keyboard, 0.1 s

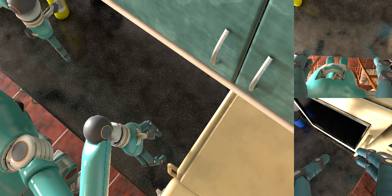R -36 1021 241, 60 80 0, 2 -1 -100, 57, tips 0 -37 145, 12 37 147, -12 36 146. L -371 970 561, 0 100 0, 77 0 -64, 126, tips 0 75 145, 12 -74 147, -12 -74 147. Camera 2169, -6 93 36, 100 7 0

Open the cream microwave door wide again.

R> a2 f4 s5 e3 x5 thumb 0 4 0 index 0 -4 0 middle 0 -4 0
